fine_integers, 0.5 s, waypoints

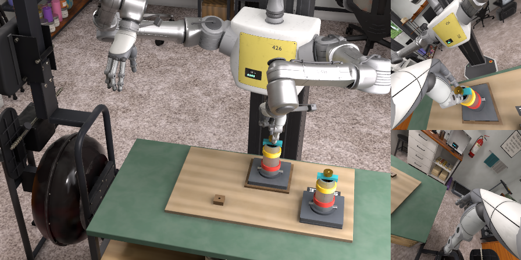R 594 -320 1121, 0 0 -100, 100 0 0, 104, tips 9 -10 133, 25 112 135, 7 113 135, -11 113 131. L 592 169 1030, 0 -1 -100, 86 51 0, 10, tips 15 -31 134, 17 -66 135, 7 -48 68, -11 -46 60. Base. Camera 1946 521 2029, -75 -33 -58, -40 92 -1
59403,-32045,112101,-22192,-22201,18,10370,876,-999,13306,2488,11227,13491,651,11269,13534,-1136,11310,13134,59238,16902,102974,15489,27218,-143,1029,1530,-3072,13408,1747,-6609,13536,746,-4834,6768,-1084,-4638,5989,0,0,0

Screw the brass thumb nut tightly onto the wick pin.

59349,-32073,112112,-22185,-22202,24,10370,877,-993,13308,2491,11221,13493,655,11266,13535,-1140,11305,13136,59119,17084,102956,22959,21419,13,1062,1531,-2976,13404,1769,-6651,13516,741,-4792,6820,-1104,-4557,6051,7,0,0
